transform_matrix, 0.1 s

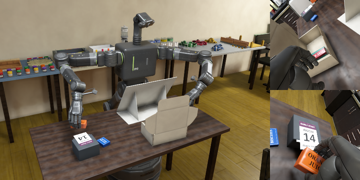R 329 -555 113, 0 0 -100, 89 -45 1, 44, tips 15 16 124, 21 75 125, 4 75 125, -12 74 122, -28 75 110. L 492 121 143, 0 -8 -100, -1 100 -8, 40, tips 15 -19 125, 21 -74 126, 4 -74 125, -13 -75 122, -28 -76 109. Base. Camera 1576 -886 885, -80 45 -40, 48 88 3
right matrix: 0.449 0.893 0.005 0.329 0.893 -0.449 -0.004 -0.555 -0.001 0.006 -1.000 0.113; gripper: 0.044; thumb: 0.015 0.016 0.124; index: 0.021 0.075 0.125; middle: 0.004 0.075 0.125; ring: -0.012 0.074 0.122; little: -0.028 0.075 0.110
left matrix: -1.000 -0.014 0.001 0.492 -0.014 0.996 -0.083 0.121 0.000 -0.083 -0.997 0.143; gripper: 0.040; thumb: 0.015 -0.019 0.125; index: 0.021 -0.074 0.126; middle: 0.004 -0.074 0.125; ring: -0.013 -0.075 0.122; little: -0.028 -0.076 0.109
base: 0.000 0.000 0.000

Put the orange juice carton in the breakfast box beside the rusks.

right matrix: 0.411 0.912 -0.002 0.348 0.912 -0.411 0.003 -0.505 0.002 -0.003 -1.000 0.132; gripper: 0.029; thumb: 0.016 0.023 0.124; index: 0.021 0.071 0.125; middle: 0.004 0.073 0.125; ring: -0.012 0.073 0.121
left matrix: -1.000 -0.014 0.001 0.492 -0.014 0.996 -0.084 0.120 0.000 -0.084 -0.997 0.143; index: 0.021 -0.075 0.126; middle: 0.004 -0.074 0.126
